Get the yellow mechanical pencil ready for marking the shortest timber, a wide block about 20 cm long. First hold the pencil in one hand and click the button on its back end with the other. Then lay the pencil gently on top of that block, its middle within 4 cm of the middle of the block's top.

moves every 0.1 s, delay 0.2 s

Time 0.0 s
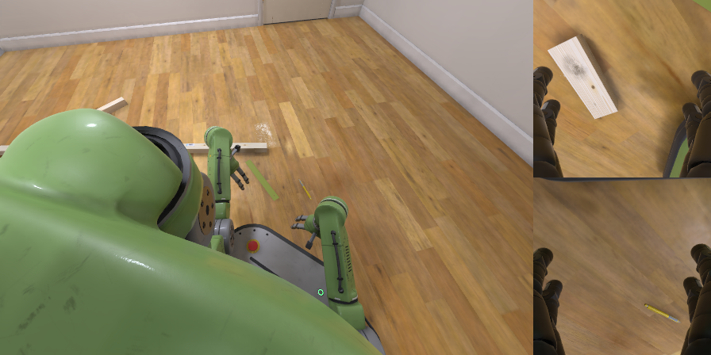C561 R545682288500600500415500553126t518426647i518574647m482574647r482426647e549631213 L460675349500600500585500447126t518574647i518426647m482426647r482574647e465628274

L500499500
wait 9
Rt500508503i500496502m500496502r500504502
Rt500537510i500481507m500481507r500519507
Rt500569507i500458510m500458510r500542510
Rt500592489i500446508m500446508r500554508
Rt500579476i500450502m500450502r500550502
Rt500547478i500469499m500469499r500531499
Rt500521486i500491499m500490499r500510499
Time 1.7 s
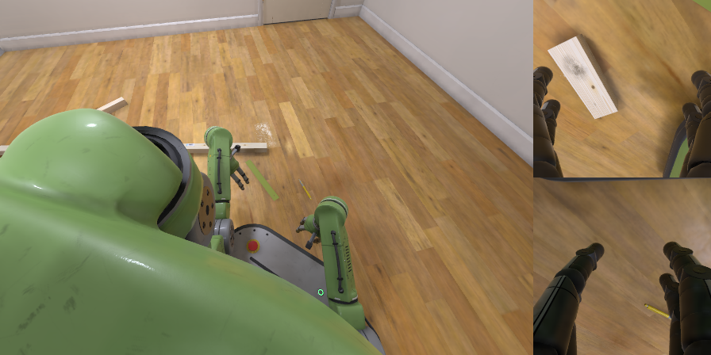C561 R545682288500600500415500553034t518491655i518541657m482541657r482459657e549631213 L460675349500600500585500447126t518574647i518426647m482426647r482574647e465628274

Rt499517487i500483498m500498499r500502499
Rt495506494i500472489m500495492r500505492
Rt488488501i500475473m500493475r500507475
Rt484478503i500480457m500499458r500501458
Rt486478502i500487459m500504463r500496463
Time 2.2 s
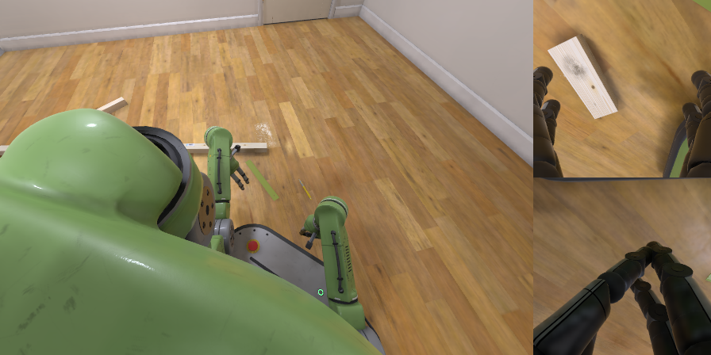C561 R545682288500600500415500553000t517522644i518530657m482510654r482490654e549631213 L460675349500600500585500447126t518574647i518426647m482426647r482574647e465628274

Rt494488500i500496473m500505474r500495474
Rt497495499i500504489m500500489r500500489
Ri500502495m500502496r500498496
Rt499499500 Lt500499500i500501500m500501500r500499500
R502499502501500501500t500500501i500500498m500502499r500498499 L508500500500504500500t500494500i500506500m500506500r500494500
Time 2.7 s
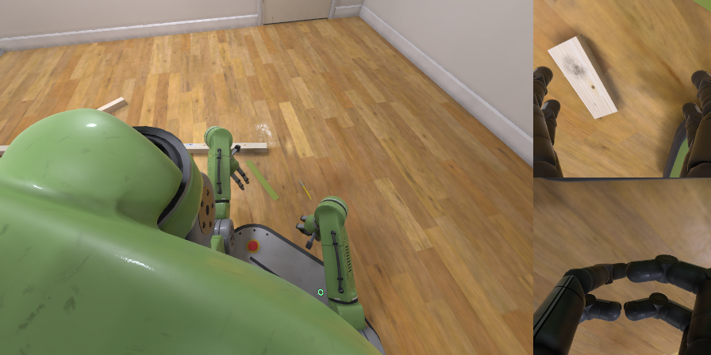C561 R545682288500600500415500553000t501499646i518511613m482510610r482490610e549631213 L460675349500600500585500447126t518574647i518426647m482426647r482574647e465628274

R506498506502501502500t500498502 L520500502500511500500t500488500i500512500m500512500r500488500
R510496510503502504500t500501501 L533502503500518500500t500489500i500512500m500512500r500488500
R512496514503502505500t500502500i500499499 L542503504500524500500t500491500i500511500m500511500r500489500
R515495518504502507500 L544504503500527500500t500494500i500511500m500511500r500489500
R518494521506503509500 L543505503500529499500t500495500i500511500m500511500r500489500
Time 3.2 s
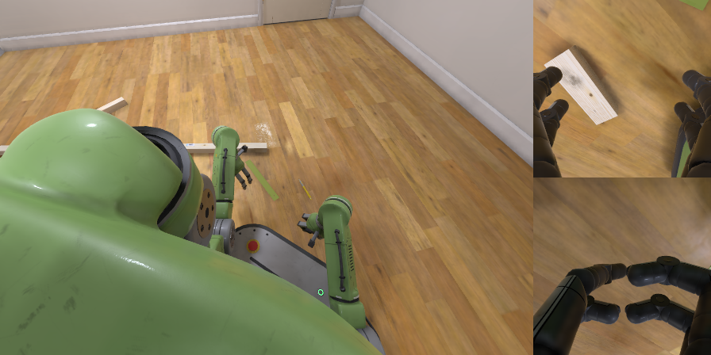C561 R547682290498600502416497554000t500498647i518512609m482511608r482489608e549631214 L465675349500600500579500439114t518565647i518435647m482435647r482565647e465629275

R521494522507503510500 L541506503500529499500t500495500i500511500m500511500r500489500
R522494523507503511500 L539507503500529499500t500493500i500511498m500511498r500489498
R522493524507504512500 L538507503500529499500t500492499i500511493m500511493r500489493
R522493524507504512500 L537508502500529499500t500492499i500512488m500512488r500488488
R522493523508504513500e506499511 L536508502500528499500t500491498i500513486m500513486r500488486e510508511
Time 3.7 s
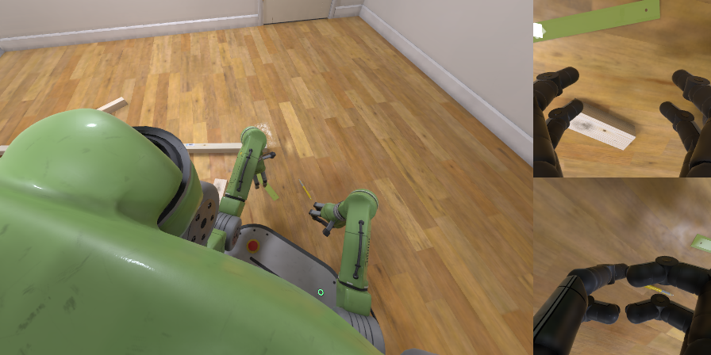C561 R557679302480597512421477557000t500500647i518511608m482511608r482489608e550632221 L490679351499600500534500406086t518554647i518453647m482453647r482547647e468630279

R522493523508505513500e514500518 L535509502500528499500t500491495i500511490m500511490r500489490e506505507
R522494523507504514500 L535509502500528499500t500491492i500511495m500511495r500489495
R522494524507504514500 L536510503500529499500t500491488i500508498m500508498r500492498
R522494523507504514500 L536511503500529499500t500489489i500505499m500505499r500496499
R522493523506504513500 L536511502501528499500t500490493i500503500m500503500r500497500
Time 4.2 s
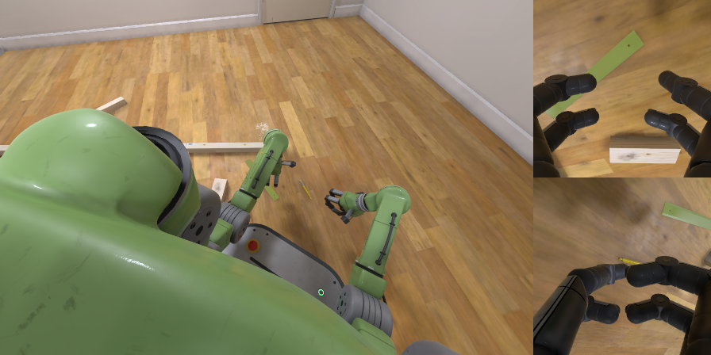C561 R566675315459587526434452558000t500500647i518511608m482511608r482489608e555630231 L508683352499600500482499402052t518540642i518471631m482471631r482529631e472631286

R521494523506503513500 L537512502501528499500t500492497i500501500m500501500
R521494523506503512500 L537514502500529499500t500503502i500501500m500501500r500499500
R521494523506503512500 L539516502500529499500t500498498i500507497m500507497r500493497
R521494523505503511500 L541518502501529499500t500496499i500501500m500501500r500499500
R518495520504503509500 L542521503501526499500t500494497i500503499m500503499r500496499
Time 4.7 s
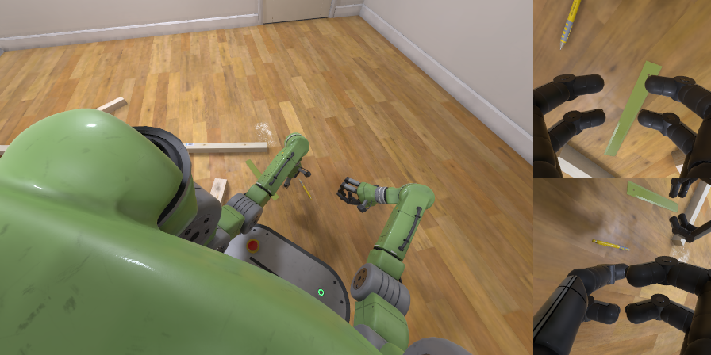C561 R577672327441571538453432555000t500500647i518511608m482511608r482489608e567627243 L527690354499600500434499425034t518527632i518477631m482477631r482523631e481632293

R516495517503502508500 L542524503500522499500t500497500i500497501m500497501r500503501
R512496514502502506500 L538524502500514499500
R510496511502502504500 L530522502501506499500
R506498506 L518515501
L507506501
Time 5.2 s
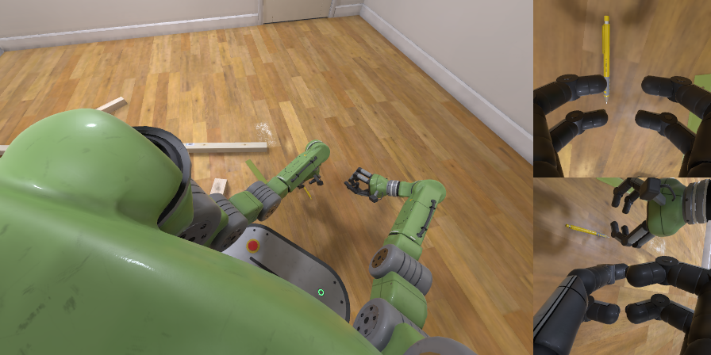C561 R585669337432558544467421552000t500500647i518511608m482511608r482489608e578622252 L547701355499600499410499457028t518524630i518479630m482479630r482521630e495628301

R499499500
hold
hold
hold
R500500500 L500500500
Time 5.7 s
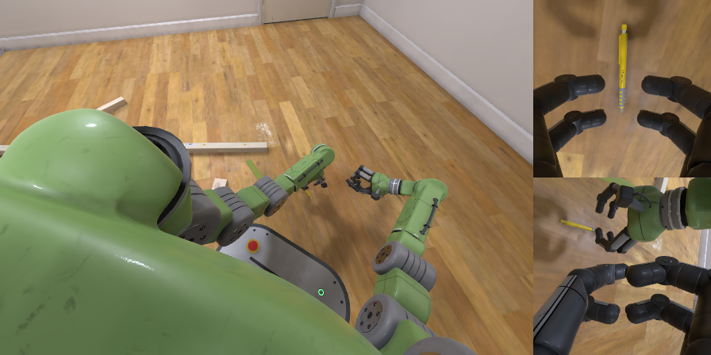C561 R587668339431556546469420552000t500500647i518511608m482511608r482489608e580621254 L553706355500600500409500459030t518524631i518478630m482478630r482523630e499626303

R500505500e501506501 L500505499e500506500
R500513500e501513500 L500513499e500514500
R500519499e500519500 L499519500e500520500
R500517500e501519500 L500517501e500519501
R500511500e500510501 L500511500e500514501
hold
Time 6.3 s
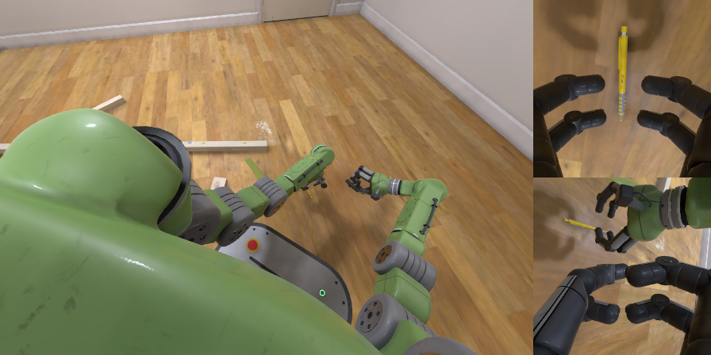C560 R590669342431556545469420552000t500500647i518511608m482511608r482489608e583621256 L556707357500600500409500459030t518524631i518478630m482478630r482523630e502627305

L500500500
R499500499
hold
hold
L497505505t500498500i500501500m500501500r500499500
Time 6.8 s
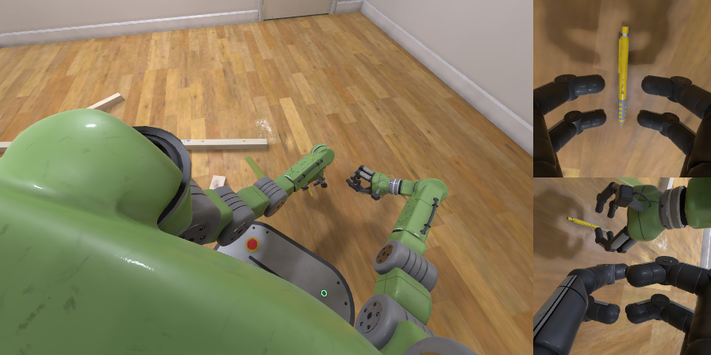C561 R588668338431556545469420551000t500500647i518511608m482511608r482489608e582620252 L554706354500600500409500459030t518524631i518478630m482478630r482523630e500626301

L494512510t500495499i500505499m500505499r500495499
L494519510t500498500i500501500m500501500r500499500
L496522507t500496498i500505498m500505498r500495498
L498520504t500501501i500499501m500499501r500501501
L499515502
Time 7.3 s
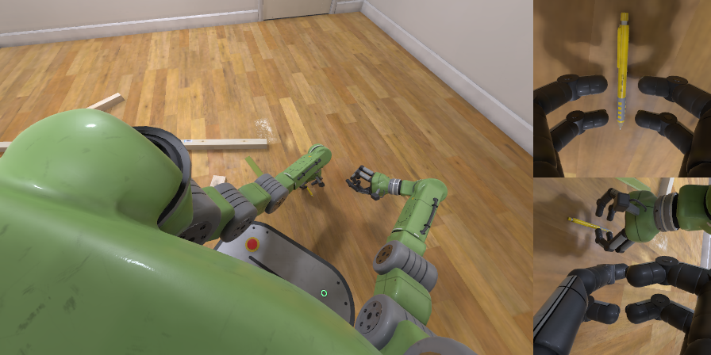C561 R588668338431556545469420552000t500500647i518511608m482511608r482489608e581620252 L553711357500600500409500459024t518520630i518480630m482480630r482520630e501625304

L499510501t500502501
L499506500
L500503500
L500501499500501500500
hold
